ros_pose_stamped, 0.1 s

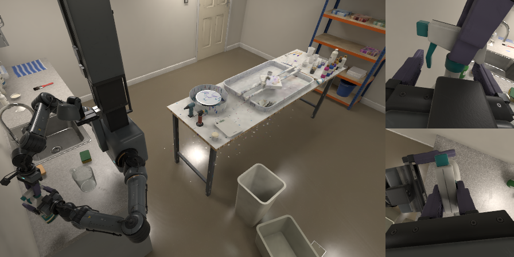R 480 81 342, 18 10 -98, 50 -87 0, 28. L 492 78 304, 49 -87 0, -87 -49 0, 94. Base. Camera 285 1003 1324, -47 -56 -68, -78 63 2
right_pose: {position: {x: 0.4801, y: 0.0807, z: 0.3423}, orientation: {x: -0.961, y: -0.257, z: -0.102, w: 0.026}}
right_gripper: {position: 0.0284}
left_pose: {position: {x: 0.4924, y: 0.0784, z: 0.3041}, orientation: {x: 0.610, y: -0.355, z: 0.613, w: 0.356}}
left_gripper: {position: 0.0940}
base: {forward: 0.0000, left: 0.0000, turn_left: 0.000}

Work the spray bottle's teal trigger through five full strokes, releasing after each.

right_pose: {position: {x: 0.4806, y: 0.0805, z: 0.3449}, orientation: {x: -0.960, y: -0.257, z: -0.103, w: 0.026}}
right_gripper: {position: 0.0004}
left_pose: {position: {x: 0.4924, y: 0.0784, z: 0.3041}, orientation: {x: 0.609, y: -0.356, z: 0.613, w: 0.355}}
left_gripper: {position: 0.0540}
